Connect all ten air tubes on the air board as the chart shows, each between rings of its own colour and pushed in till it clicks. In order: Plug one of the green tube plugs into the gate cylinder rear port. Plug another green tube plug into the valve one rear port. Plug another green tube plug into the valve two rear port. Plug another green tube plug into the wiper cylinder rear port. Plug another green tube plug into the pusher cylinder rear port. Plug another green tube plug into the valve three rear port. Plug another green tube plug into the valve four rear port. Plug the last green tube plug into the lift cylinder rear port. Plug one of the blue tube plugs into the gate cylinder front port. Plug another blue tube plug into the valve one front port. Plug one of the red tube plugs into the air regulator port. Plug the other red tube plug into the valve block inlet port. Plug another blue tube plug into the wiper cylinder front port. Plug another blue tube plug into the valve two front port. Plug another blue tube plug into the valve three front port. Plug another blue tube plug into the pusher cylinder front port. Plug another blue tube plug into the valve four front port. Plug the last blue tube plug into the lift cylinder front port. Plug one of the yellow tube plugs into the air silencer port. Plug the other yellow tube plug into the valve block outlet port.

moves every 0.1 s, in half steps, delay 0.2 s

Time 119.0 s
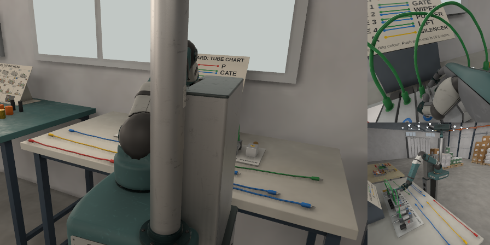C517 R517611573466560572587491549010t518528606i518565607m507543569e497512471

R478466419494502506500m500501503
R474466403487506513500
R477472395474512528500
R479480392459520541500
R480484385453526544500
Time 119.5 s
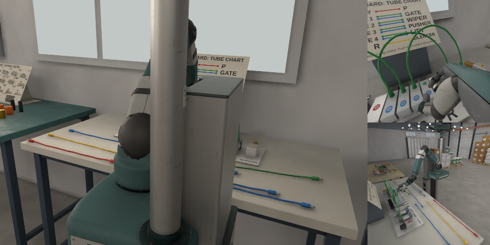C517 R511602547462564567590511542009t518529606i518564608m507544574e494494457

R480488383451530543500
R484498390450534540500
R490506403450536537500
R497512419449538535500
R506516436449540530500
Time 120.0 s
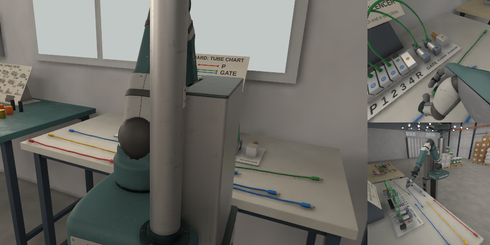C517 R507601517453573550584555499009t518529606i518564608m507544574e489481437

R513522454449540527500
R521526468448542525500
R527526479447544522500
R526524483448542517500
R523518486454536514500
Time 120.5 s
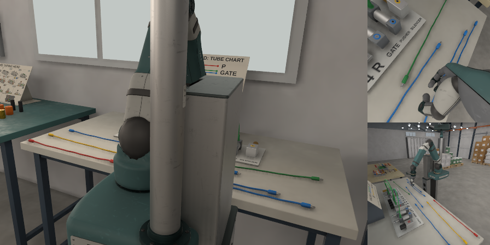C517 R511607507452581535561559447009t518529606i518564608m507544574e493485443

R516512489464526509500
R507506492479514504500
hold
hold
R500500500500500500500
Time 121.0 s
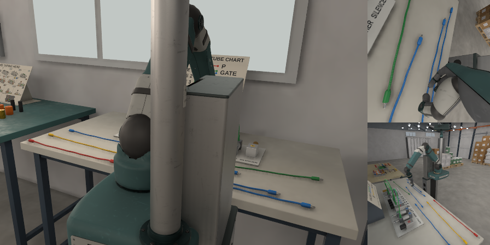C517 R515610504452585523544546422009t518529606i518564608m507544574e499492452

R500500500 B501500499
B506500493
B517500483
B530499470
R497500501 B541498458
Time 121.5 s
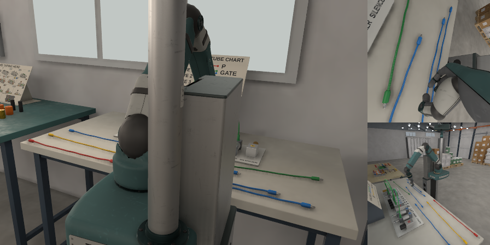C517 R514610504452585524541546421009t518529606i518564608m507544574e497492452

B549498450
B556497444
R499500502 B562497437
B564496435
B564496435
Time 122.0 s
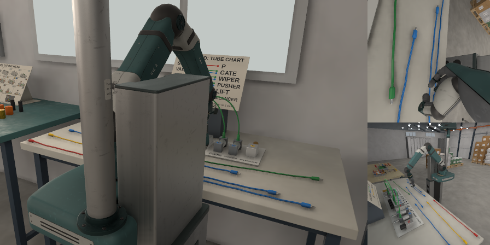C517 R510610508458585533525546415009t518529606i518564608m507544574e482492461

B561496439
B555497445
B548498452
B539498462
B528499472
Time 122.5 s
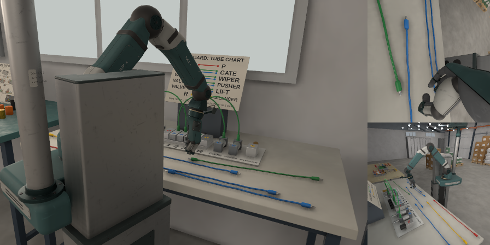C517 R505610515466585541506545411009t518529606i518564608m507544574e468492475

B515499485
R500500500
hold
hold
R500500500
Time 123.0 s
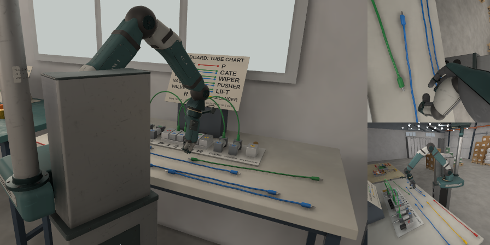C517 R504610517468585543501546411009t518529606i518564608m507544574e465492479

hold
hold
hold
hold
R508502507494504506500 B500500500
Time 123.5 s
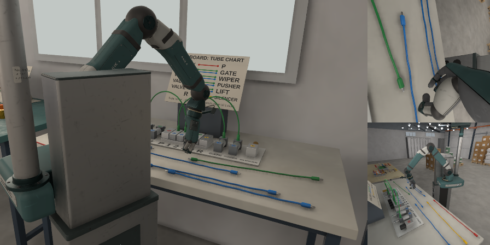C517 R504610517468585543501545411009t518529606i518564608m507544574e465492478

R517506515487510511500
R524510522479514515500
R528512524474516520500
R529518525472516520500
R532524524471516517500
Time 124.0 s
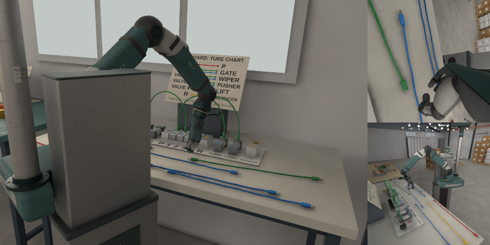C517 R509612521461587532486529405009t518529606i518564608m507544574e473502485

R529530522472514516500
R524532519475512515500
R518528513478510513500
R512522507483508509500
R505512503491504504500
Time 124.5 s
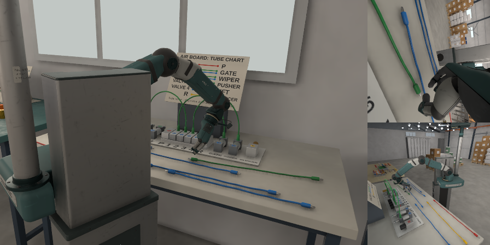C517 R515619526452586516472502404009t518529606i518564608m507544574e484527495

hold
hold
R493516491
R488530486501502498500
R490534489
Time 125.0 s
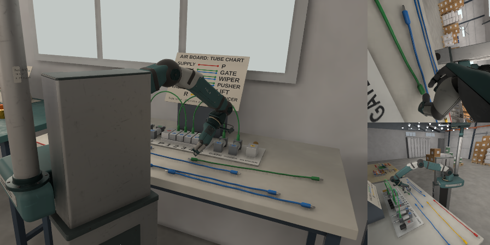C517 R515622525451586514471500404009t518529606i518564608m507544574e485532497

R495530497
R498520499
R500508500500500500500
hold
hold
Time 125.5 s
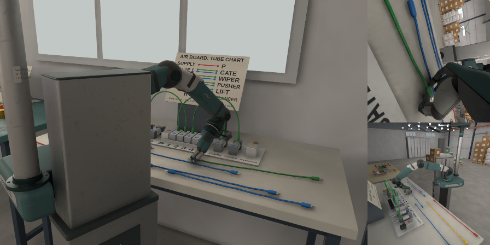C517 R514628524452587515471500404009t518529606i518564607m507544574e486533497

Rt500505500i500496500
hold
hold
Rt500502500i501495500
hold
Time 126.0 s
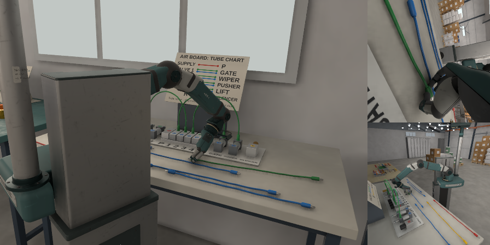C517 R514628524452587514471500404004t518534606i518563608m507544574e486533497

Rt500498500i500499500
Rt501504497i502493497m500500499
Rt502512493i503487492m500500497
Rt502517490i504482489
Ri503483490m500500497
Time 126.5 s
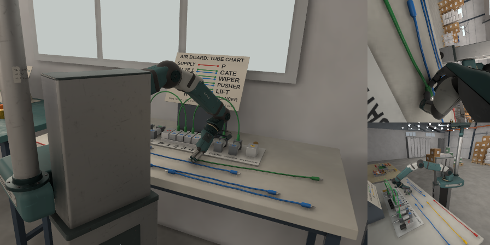C517 R513628524452587514471499404001t518536605i519560607m507544572e486533497

Rt502515492m500500497
Rm500500497
Rt502516491m500500497
Rm500500497
hold
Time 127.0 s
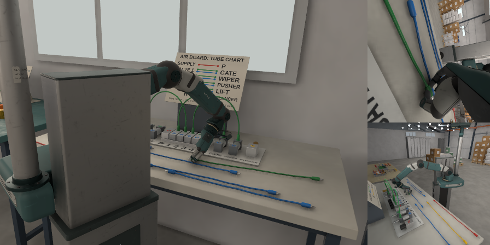C517 R514628524452587514471500404001t519536606i518560607m507544568e486533497

R502496501m500500497
R503484499
R497470493504498498500
R489456484510498495500t500513492i503486492m500501498
R479452476518494490500t500509495i502489495
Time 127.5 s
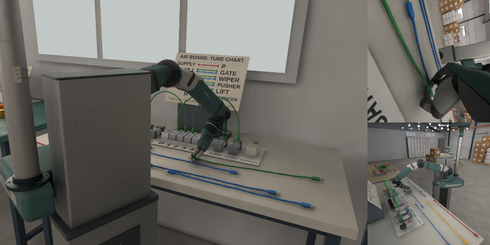C517 R513623523453587516471502404001t519536606i518560607m507544564e485530496

R471456466524492487500t500508496i502491496
R464460459527490482500t500510494i502489494
R460460457528488480500t500512493i502488493
R457460455531486476500t500513492i502486492
R453462451532484475500t501515491i504484491
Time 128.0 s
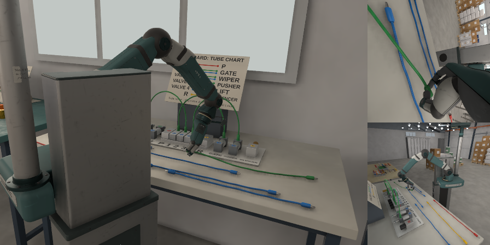C517 R506613515464587532481526406002t519536606i518560608m507545562e473501484

R450462451532482470500t501517490i502483489
R453462458532480466500t502516491
R458464473532476463500
R468470488531472460500
R479476504529470459500
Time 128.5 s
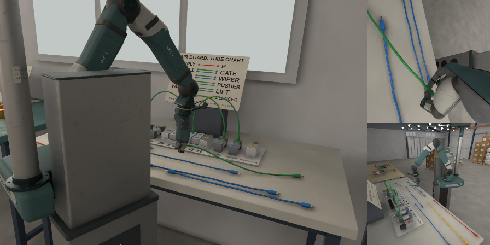C517 R494602504483581556515558420001t518536605i520559608m507545562e449478463

R489480519527468458500
R498484534526466457500
R506486548524466456500
R514490562525466454500
R519496572523466453500
